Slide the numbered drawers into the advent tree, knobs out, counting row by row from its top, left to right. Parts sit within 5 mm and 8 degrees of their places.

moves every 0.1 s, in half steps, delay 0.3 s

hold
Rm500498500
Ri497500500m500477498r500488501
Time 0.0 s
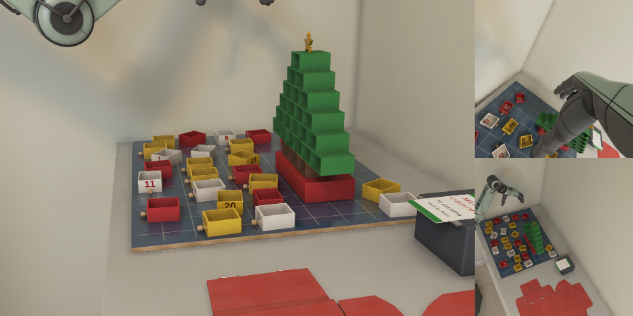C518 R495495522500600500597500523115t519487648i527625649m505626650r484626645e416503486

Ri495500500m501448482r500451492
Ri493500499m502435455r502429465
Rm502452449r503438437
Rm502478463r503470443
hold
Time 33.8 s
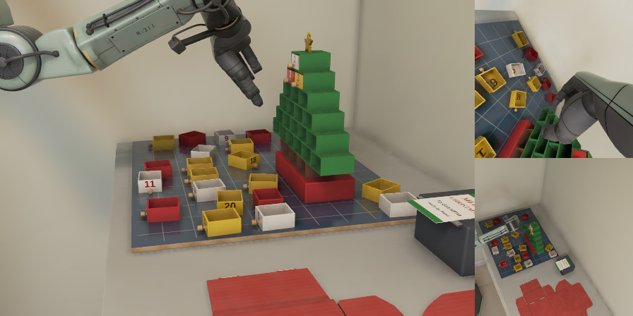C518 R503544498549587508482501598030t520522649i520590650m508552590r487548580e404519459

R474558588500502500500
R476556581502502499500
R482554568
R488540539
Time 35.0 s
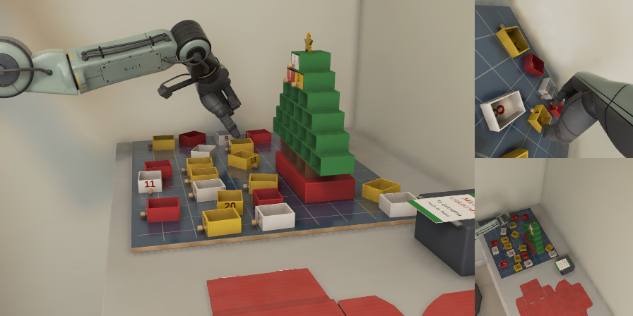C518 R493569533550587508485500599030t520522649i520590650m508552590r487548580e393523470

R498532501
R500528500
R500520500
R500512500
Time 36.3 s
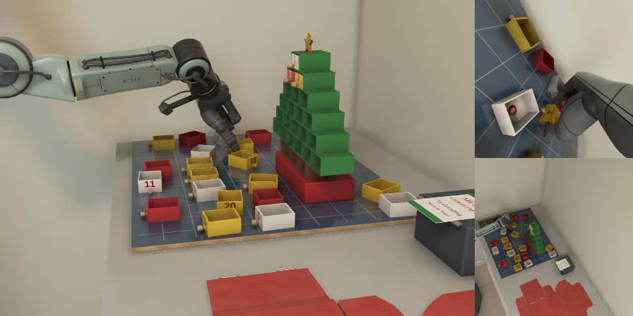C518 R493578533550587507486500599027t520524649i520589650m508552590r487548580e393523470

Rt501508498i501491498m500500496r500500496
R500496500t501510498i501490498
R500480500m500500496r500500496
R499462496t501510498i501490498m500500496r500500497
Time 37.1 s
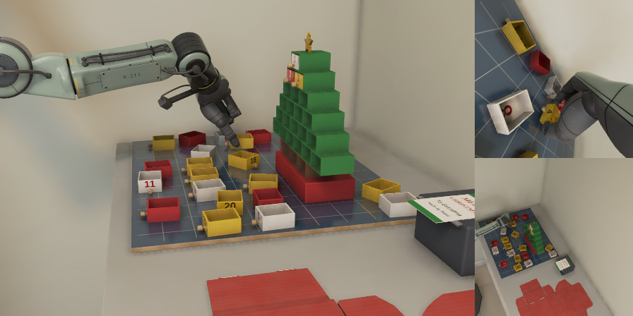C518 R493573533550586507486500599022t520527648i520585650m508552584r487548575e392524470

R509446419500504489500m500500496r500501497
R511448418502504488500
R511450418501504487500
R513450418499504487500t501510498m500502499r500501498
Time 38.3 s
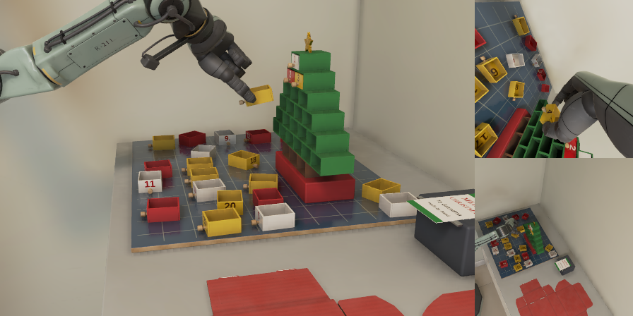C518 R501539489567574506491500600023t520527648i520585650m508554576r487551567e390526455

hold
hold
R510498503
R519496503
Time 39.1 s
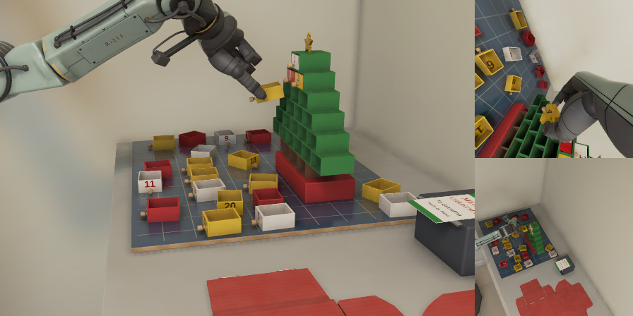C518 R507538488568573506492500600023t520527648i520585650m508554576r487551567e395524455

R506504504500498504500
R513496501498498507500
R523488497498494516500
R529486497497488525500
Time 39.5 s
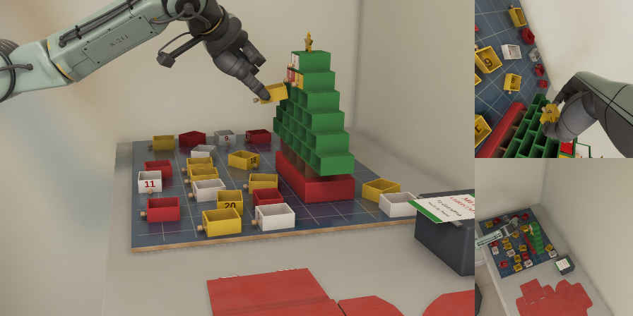C518 R508538489568574506492500600023t520527648i520585650m508554576r487551567e395523455

R538486498498486522500
R539490500498488518500
R522494500498492512500
hold
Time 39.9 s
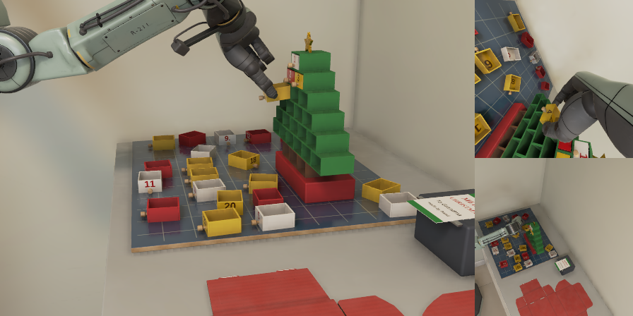C518 R512537489558581508486500599023t520527648i520585650m508554576r487551567e407517455

R498498501
hold
hold
hold
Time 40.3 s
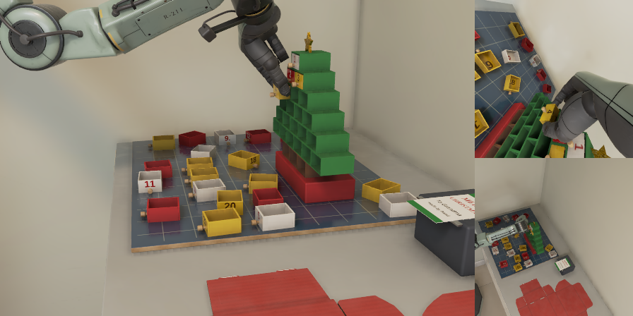C518 R517536489550586510480500598023t520527648i520585650m508554576r487551567e417509455

Rt500505499i501495499
Rt501500500i500499500
Rt500499500i500501500
hold
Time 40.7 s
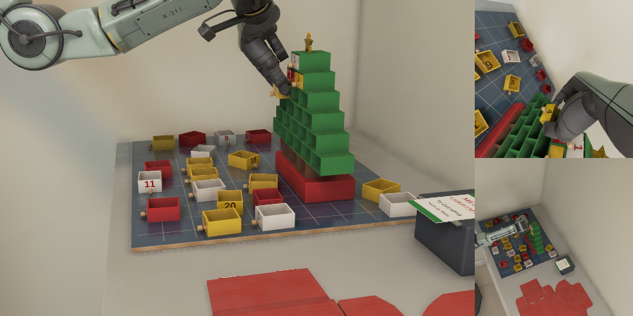C518 R517536489550586510480500598023t520527648i520585650m508554576r487551567e417509455

Rt500499500i500501500
Ri500501500
Rt500498500i500502500
hold
Rm500499502r500499502
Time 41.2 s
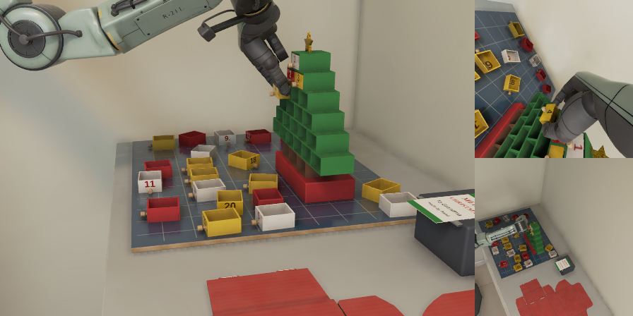C518 R517536489550586510480500598026t520525649i520587650m508554576r487551567e417510455

Ri500501500m500499506r500498506
R490500497m500498509r500498509
R472500494m500499509r500498509
R460504501m500500507r500499506
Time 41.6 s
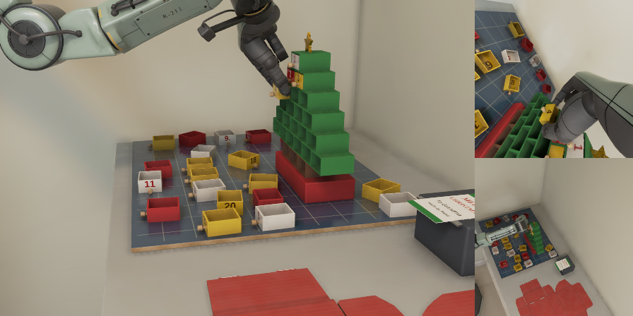C518 R517536489550586510480500598029t520523648i519589650m508554576r487551567e417510455

R459512516499502503500m500500503r500500504
R469516530m500500503r500500502
R485514538
R502506533
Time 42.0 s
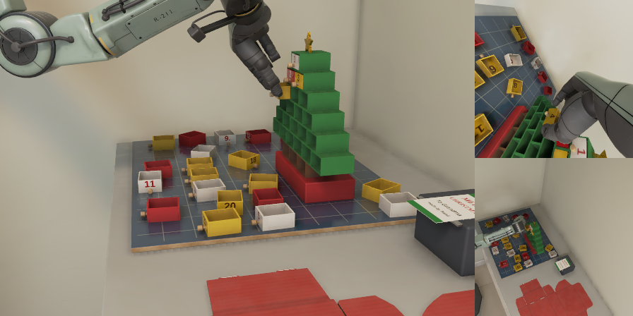C518 R512536488550586510480500598028t520523648i520589650m508552587r487548577e412513455

R518502519
R524498506
R520498503
R513500501
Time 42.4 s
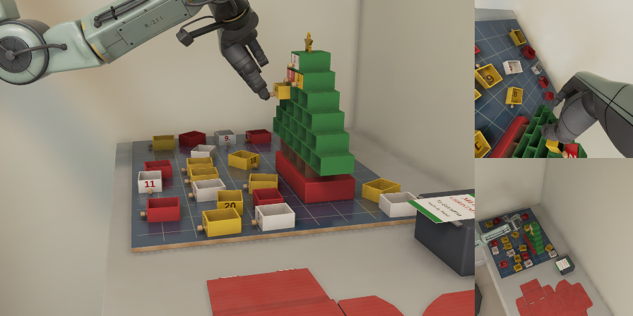C518 R508539495549587509481500598028t520523648i520589650m508552589r487548579e409515458

R510498503
R507498502
hold
hold
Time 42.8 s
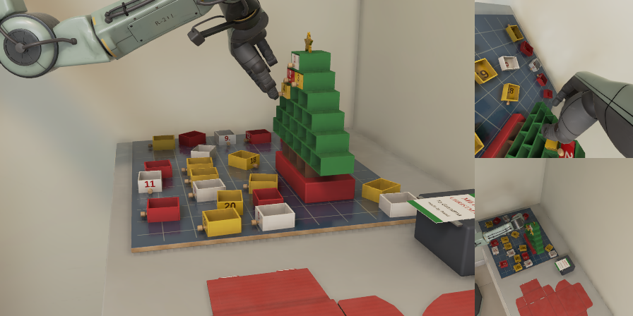C518 R512539496549587509481500598028t520523648i520589650m508552589r487548579e413513458

hold
R479500495i500499500
R463504487
R467514459501498497500
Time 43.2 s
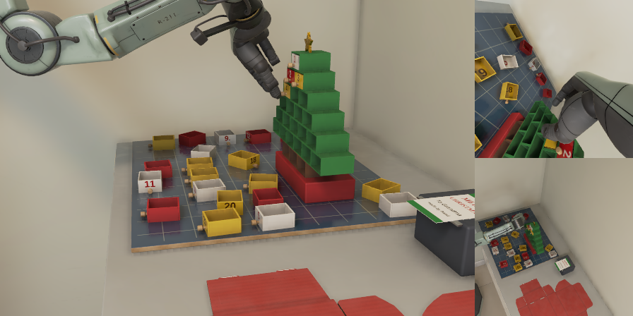C518 R513539497549587509481500598028t520523649i520589650m508552589r487548579e413512458

R478526429502498493500
R487536408503498490500
R494542399503498490500
R496542396502498488500
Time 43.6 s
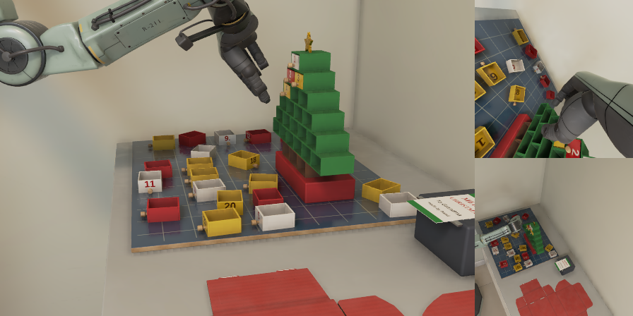C518 R507540492550586510480500598028t520523649i520589650m508552590r487548579e408516456

R496540398501498487500
R496542398501498487500
R498544397504498488500
R500546397502498488500
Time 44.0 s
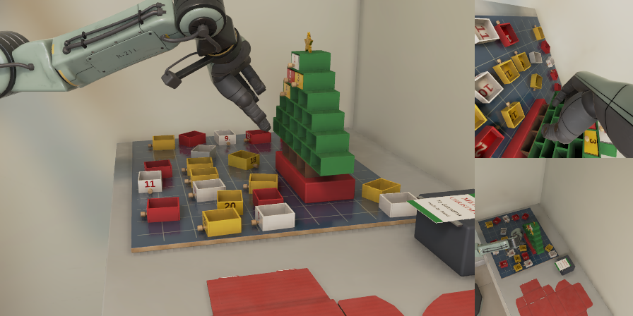C518 R506549468558580513479500598028t520523649i520589650m508552590r487548579e402520448

R501544399502498488500
R499544410501498491500
R498546423500500494500
R499536455
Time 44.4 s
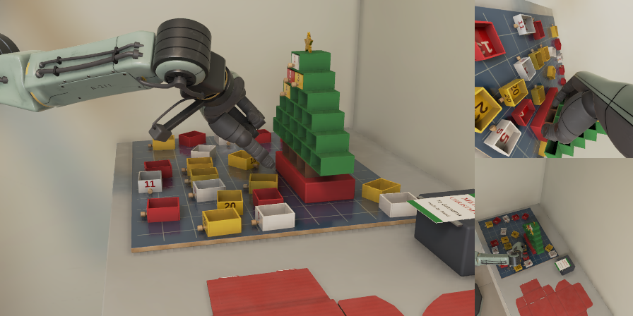C518 R506559445565574516477499597028t520523649i520589650m508552590r487548579e399520438

R499522486499500498500
R500508500
hold
R501500502
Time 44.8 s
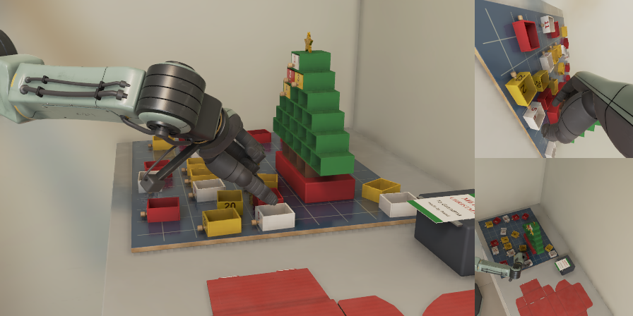C518 R506568431568571518476499597028t520523649i520589650m508552590r487548579e401517431

hold
R500502500
R500514500498502501500
R498528501498504501500
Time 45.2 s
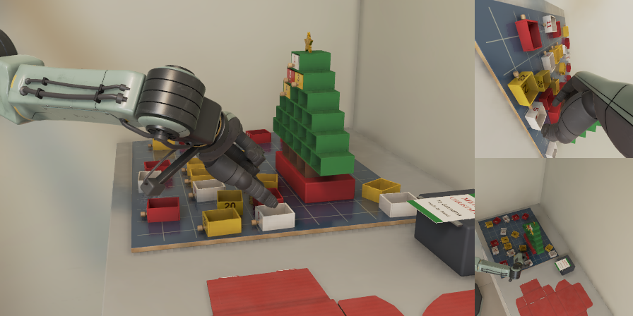C518 R506568432569570517476500597028t520523649i520589650m508552590r487548579e401517431

R498532501
R500530500
R500522500
R500512500
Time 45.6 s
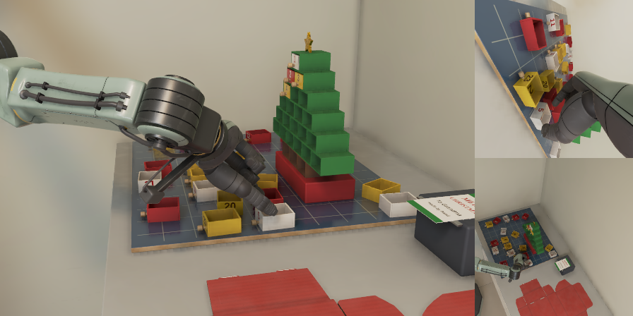C518 R506573431569571516477500597028t520523649i520589650m508552590r487548579e401517431

R500504500
hold
hold
R500486500
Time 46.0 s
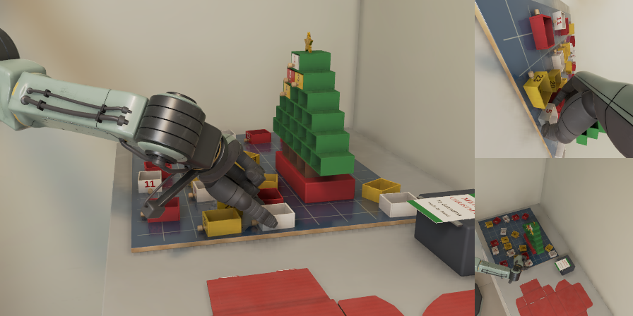C518 R506577431569571516478500597028t520523649i520589650m508552590r487548579e401517431

R500472500
R500466500
R500468500
R500474500
R500484500
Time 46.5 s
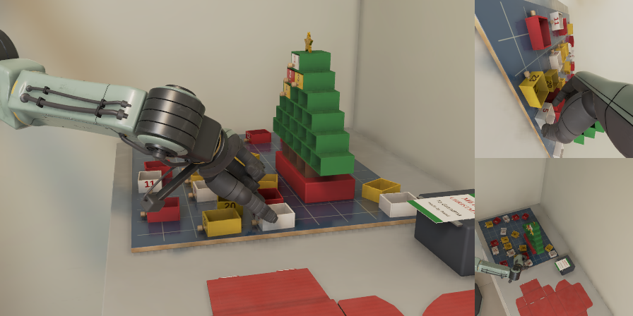C518 R506575431569571516478500597028t520523649i520589650m508552590r487548579e401517431

hold
R500498500
hold
hold
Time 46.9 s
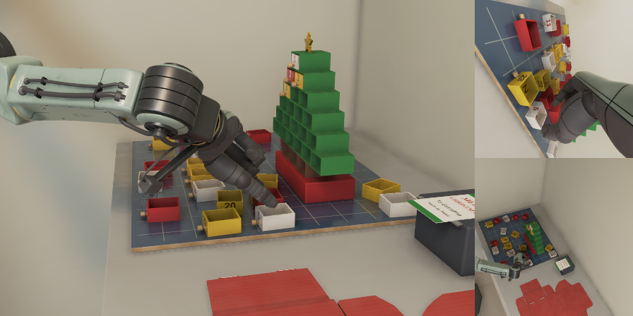C518 R506568431569571515478501597028t520523649i520589650m508552590r487548579e400517431

R501516502
R501532502502500499500
R498536501
R500530500
R500522500
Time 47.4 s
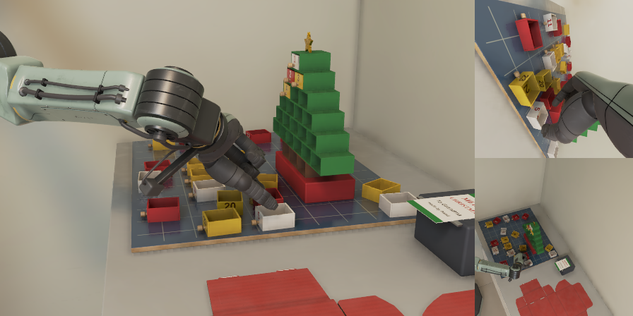C518 R506569431569571516478500597028t520523649i520589650m508552590r487548579e400517431

R500512500
hold
R498502501
hold
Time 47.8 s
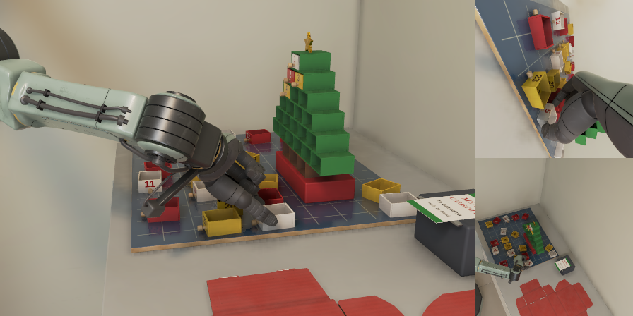C518 R506576432569570516477500597028t520523649i520589650m508552590r487548579e401517430

hold
R500486500
R500472500
R500466500
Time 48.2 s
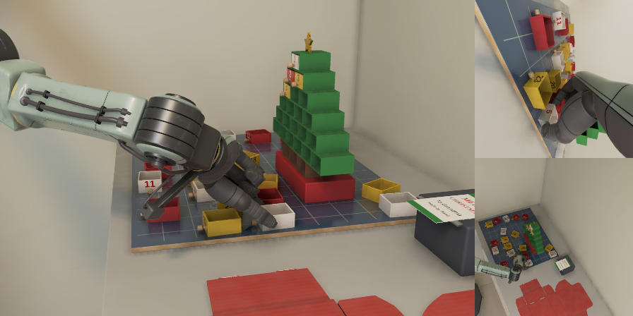C518 R506577432569570516478500597028t520523649i520589650m508552590r487548579e401517430

R501466502
R501474502
R500484500
R500492500
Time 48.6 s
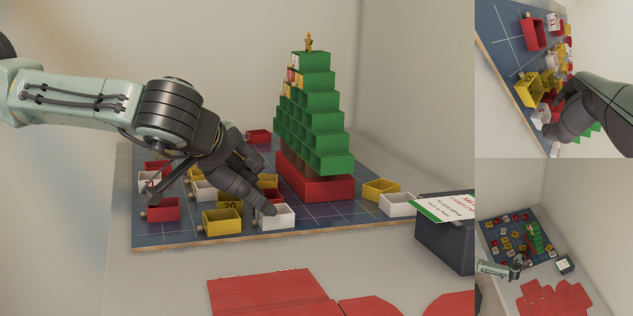C518 R506571432569571516478500597028t520523649i520589650m508552590r487548579e400517431

hold
hold
hold
R500516500
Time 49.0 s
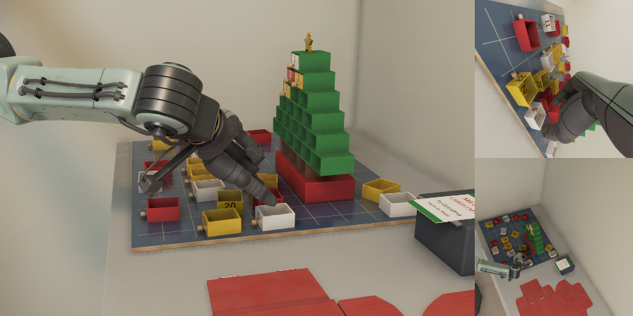C518 R506568432569571516478500597028t520523649i520589650m508552590r487548579e400517431

R499534498500498500500
R500536500
R502530499
R500522500
R498514501
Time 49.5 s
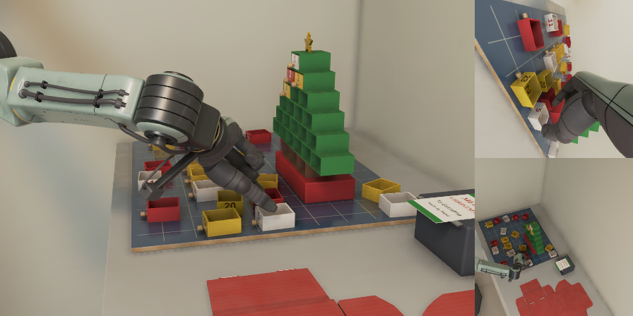C518 R506572432569571517477500597028t520523649i520589650m508552590r487548579e401517431

hold
hold
R500500500
hold
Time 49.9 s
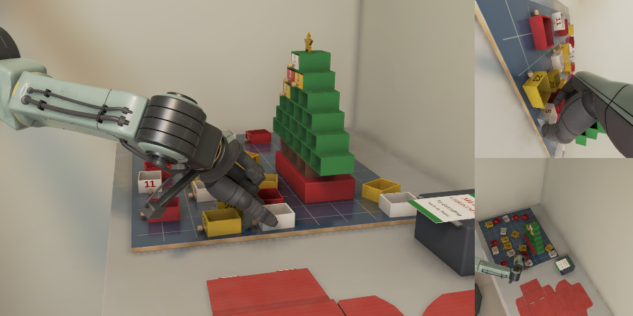C518 R506576432569570517477500597028t520523649i520589650m508552590r487548579e402516430

R500498500
R500486500
R500474500
R500468500
R500466500
